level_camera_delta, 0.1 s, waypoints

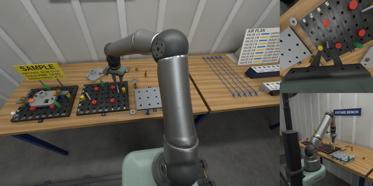R -146 538 536, 0 100 1, -95 -1 32, 37. Base. Camera 666, 0 78 63, 100 0 0

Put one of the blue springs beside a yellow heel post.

R584501459499494500503 B500500500
